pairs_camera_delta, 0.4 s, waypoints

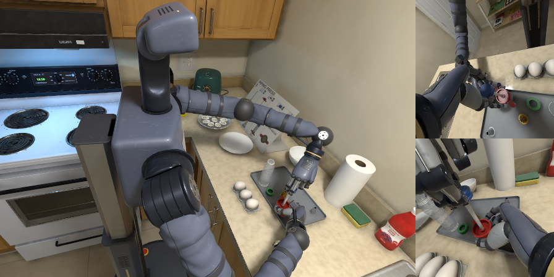R 320 282 929, -33 -6 94, 93 -15 32, 31, tips 16 15 124, 16 77 125, 6 45 63, -10 43 56, -22 42 51. L 328 188 861, -8 79 60, 59 -45 67, 35, tips 16 -22 124, 24 -71 125, 7 -73 125, -10 -43 56, -22 -42 51. Base. Camera 1719, 9 -79 -61

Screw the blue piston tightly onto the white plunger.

R: position x=-1 y=+2 z=+2 rotation rx=-0.1 ry=-0.2 rz=+0.0 grip=-15 thumb thumb_x=+0 thumb_y=+22 thumb_z=-4 index index_x=+1 index_y=-22 index_z=-5 ring ring_x=+0 ring_y=+0 ring_z=+0 little little_x=+1 little_y=-1 little_z=+1 | L: position x=+0 y=+1 z=+1 rotation rx=+2.5 ry=-22.5 rz=-16.7 grip=+16 thumb thumb_x=-1 thumb_y=+8 thumb_z=+0 index index_x=+0 index_y=-8 index_z=+0 middle middle_x=+0 middle_y=-7 middle_z=+0 ring ring_x=+0 ring_y=+2 ring_z=+7 little little_x=+0 little_y=+2 little_z=+4 | base forward=+0 left=+0 turn_left=+0.0
